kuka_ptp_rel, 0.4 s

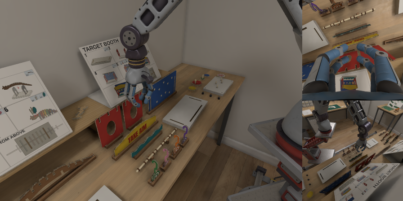R joints 36 34 101 0 45 -59, 694 -333 1013, 0 0 -100, 93 38 0, 20, tips 18 -18 147, 18 18 146, -18 18 146, -18 -18 146. Torso joints 495. Base. Camera 783 239 1387, -20 -81 -55, -97 25 -2

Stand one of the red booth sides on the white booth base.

PTP_REL {A1 1.51, A2 1.44, A3 -2.07, A4 0.14, A5 0.65, A6 24.83}
GRIP(20.3)
